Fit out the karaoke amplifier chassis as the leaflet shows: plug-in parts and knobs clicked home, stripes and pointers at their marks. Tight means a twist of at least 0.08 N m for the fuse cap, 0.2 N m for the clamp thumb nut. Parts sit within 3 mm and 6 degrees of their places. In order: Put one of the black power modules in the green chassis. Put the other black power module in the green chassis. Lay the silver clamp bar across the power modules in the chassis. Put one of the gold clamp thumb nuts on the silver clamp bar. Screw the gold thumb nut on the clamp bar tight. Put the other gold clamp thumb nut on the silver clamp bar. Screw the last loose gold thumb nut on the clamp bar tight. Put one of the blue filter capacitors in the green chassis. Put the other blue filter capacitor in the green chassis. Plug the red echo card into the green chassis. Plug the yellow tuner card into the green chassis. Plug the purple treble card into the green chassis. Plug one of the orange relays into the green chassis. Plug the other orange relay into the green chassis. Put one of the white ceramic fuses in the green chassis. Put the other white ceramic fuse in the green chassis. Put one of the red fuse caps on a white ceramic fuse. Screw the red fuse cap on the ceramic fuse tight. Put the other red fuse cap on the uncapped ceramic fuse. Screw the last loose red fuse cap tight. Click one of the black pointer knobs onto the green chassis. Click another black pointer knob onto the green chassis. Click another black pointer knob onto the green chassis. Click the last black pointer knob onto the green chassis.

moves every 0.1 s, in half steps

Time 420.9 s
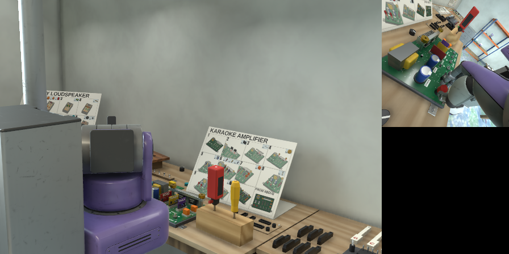C512 R447648650500600502570501429013t515533622i524561623m506562622r492529564l483531557e430593642

hold
hold
R500498496t501512496i499494499m500492497
R500500494498498500500t501505499i499497500m500497499r500500499
R502500494498494500500t500500499i500501500m500501500r500500499l501500500
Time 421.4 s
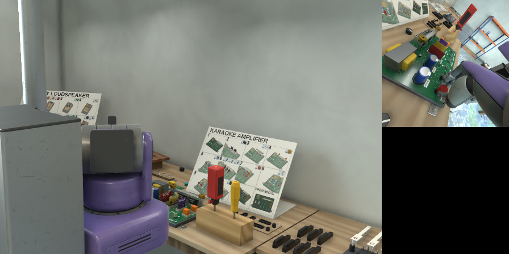C512 R448648650500600501567500426014t515532623i524561622m506562622r492529564l483531557e430593643

R500498496498488500500t500500499r499500500l499500500
R500498496500468500500t500500499i500501500m500502500r499500500l499500500
R500500496500444500500i500502500m500502500r500500499l500500501
R500500496500416500500t499499500i500503500m500503500r501500500l501500500
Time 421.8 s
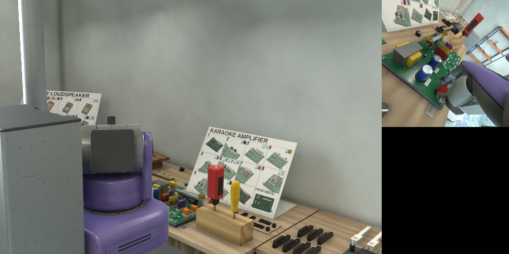C512 R448648650500600500581500441018t516530622i524562623m506564622r492529565l482531557e428593639

R500498498500394500500t499495500i500507500m500506500r500500503l501500503
R500498496500382500500t499494500m500505500r499501505l500500504
R500498496502382500500t499496500i500504500m500502501r499501506l500501509
R500498496502382500500t500499500i500501500r500500503l500500505
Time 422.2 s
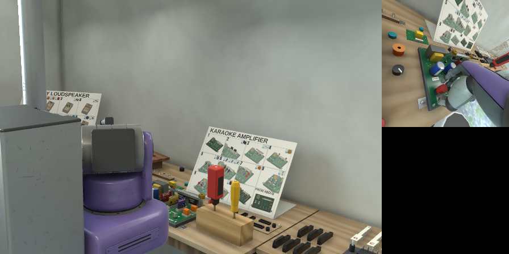C512 R447649650499600499599501514029t515525622i524569623m506569623r492530569l482531561e427593619

R500496498502382500500t500501500m500499500r500501503l500501508
R502498498502380500500r500501503
R502498496504382500500l500501506
R500496496504388500500r500501503
